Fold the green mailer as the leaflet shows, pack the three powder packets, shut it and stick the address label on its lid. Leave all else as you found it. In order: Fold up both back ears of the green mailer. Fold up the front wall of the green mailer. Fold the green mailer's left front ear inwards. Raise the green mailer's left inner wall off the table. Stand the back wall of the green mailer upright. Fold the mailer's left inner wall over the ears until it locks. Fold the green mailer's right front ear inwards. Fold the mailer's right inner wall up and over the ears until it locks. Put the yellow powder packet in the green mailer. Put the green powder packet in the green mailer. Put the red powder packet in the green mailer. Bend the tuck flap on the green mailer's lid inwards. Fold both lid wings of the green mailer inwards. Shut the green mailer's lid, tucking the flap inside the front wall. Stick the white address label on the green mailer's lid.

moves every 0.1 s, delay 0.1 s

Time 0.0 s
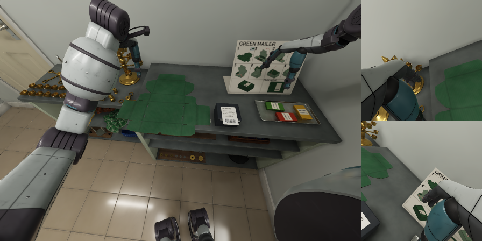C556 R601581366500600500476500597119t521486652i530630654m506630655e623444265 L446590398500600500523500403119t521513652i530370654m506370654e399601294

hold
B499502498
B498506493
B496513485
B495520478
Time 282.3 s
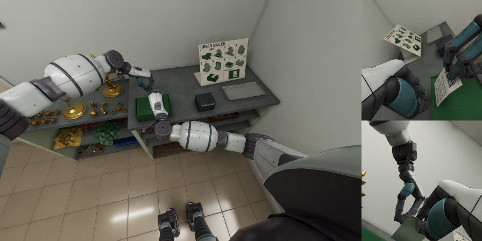C556 R460631386483547587491412546000t522547653i530564655m506565655e587633305 L447637407505600501414505449000t521451653i530436654m506437654e370568297

hold
hold
hold
R495505500500503500500 L501502499
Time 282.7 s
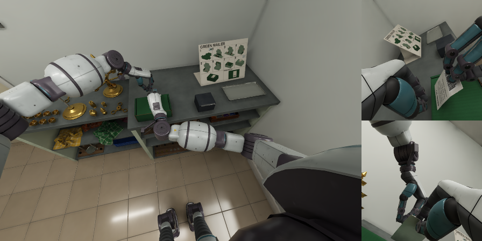C556 R460631386483547586491412546000t522547653i530564655m506565655e586633306 L447637407505600501414505449000t521451653i530436654m506437654e369568298

R492509500500505500500 L504504498
R494514499 L506506497
R498515498 L507506497
R501515496 L508506497
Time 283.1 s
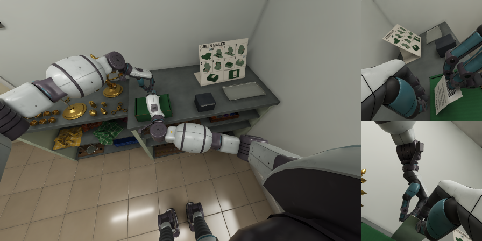C556 R458635386487547587493412547000t522547653i530564655m506565655e582636304 L449638406505600501414505449000t521451653i530436654m506437654e370569298

R502513495e501502497 L509507496
R502513494e501501497 L508507496
R501513493e501502495 L507507496
R501513493e500503494 L507506497
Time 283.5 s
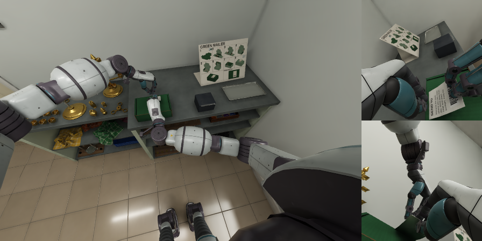C556 R458641384486547587493412547000t522547653i530564655m506565655e582637302 L452641405505600501414505449000t521451653i530436654m506437654e370571298

R501513494e500504495 L507507497
R501513495e500504495 L507506497
R501512496e500503496 L506505498
R500507497 L503510498
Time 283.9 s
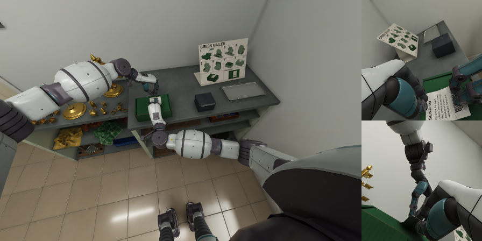C556 R459646381487547587493412547000t522547653i530564655m506565655e582639300 L455644403505600501414505448000t521451653i530436654m506437654e371572298

R500504498 L501518496
R500501499 L501522496
L501519497
L500513498
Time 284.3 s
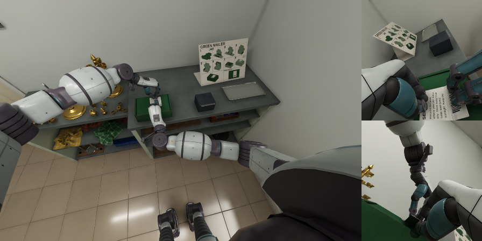C556 R459648380487547587493412547000t522547653i530564655m506565655e582639299 L456650402505600501414505449000t521451653i530436654m506437654e372575297

Lt501494499i500505499m500501500
R500501501500500500500 Lt502492498i500507498m500502499
hold
L500510499
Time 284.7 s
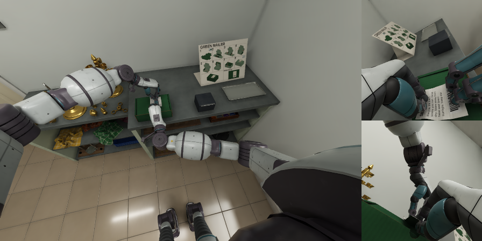C556 R459649381487547587493412546000t522547653i530564655m506565655e582639300 L456651403505600501414505449000t520449652i530436655m506437654e372576298

L501503499
L501496498t502494498i499506498e496494498
L503494491i500505498
L503494485t501497498i500503498m500501500
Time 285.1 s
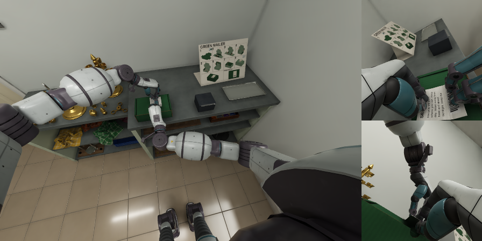C556 R459649380487547587493412547000t522548653i530564655m506565655e582639299 L456650401505600500414504449000t520449652i530436655m506437653e371575297

L502500485t501500499i500501499m500500501
L501506490
L501511496i500501500
L500514501
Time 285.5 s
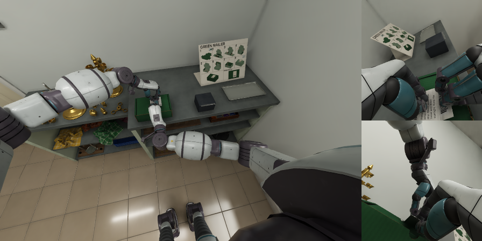C556 R459648381487547587493412546000t522548653i530564655m506565655e582639299 L457650396505600501414505449000t520450652i530436654m506437654e368574294

L500512502t500498500i500502500
Lt500494499i499505498m500501499
L500512500t501493499i499505498m500502499
Lt501493498
